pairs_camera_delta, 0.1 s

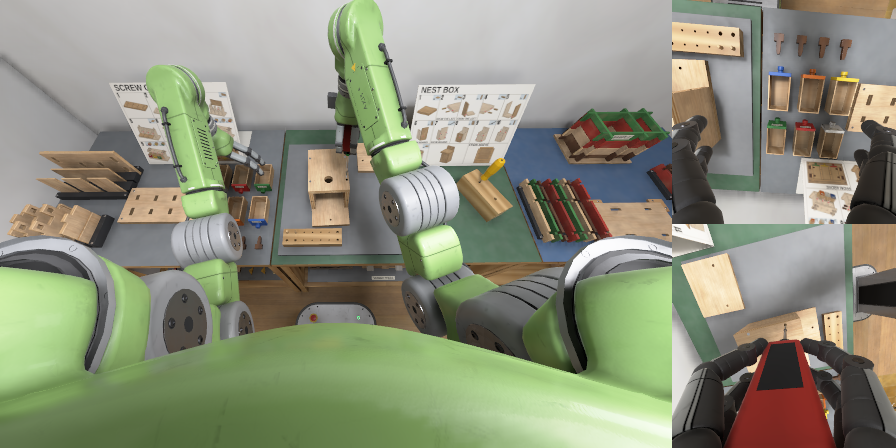R 34 -225 614, 0 41 91, -17 90 -41, 33, tips 20 -25 146, 18 25 145, -18 27 146, -18 -23 145. L -311 -159 669, 1 42 91, -100 6 -2, 126, tips 18 89 137, 18 -89 137, -18 -89 137, -18 89 136. Base. Head 0 65. Camera 784, 0 -42 -91

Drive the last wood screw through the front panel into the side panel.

R: position x=+0 y=-1 z=+0 rotation rx=+0.2 ry=+0.1 rz=-0.1 grip=-15 thumb thumb_x=-1 thumb_y=+40 thumb_z=-23 index index_x=+0 index_y=-51 index_z=-33 middle middle_x=+0 middle_y=-54 middle_z=-35 ring ring_x=+0 ring_y=+49 ring_z=-33 | L: position x=+0 y=+0 z=+0 grip=-1 thumb thumb_x=+0 thumb_y=+0 thumb_z=+0 index index_x=+0 index_y=-1 index_z=-1 middle middle_x=+0 middle_y=-1 middle_z=-1 ring ring_x=+0 ring_y=+1 ring_z=+0 | base forward=+0 left=+0 turn_left=+0.0
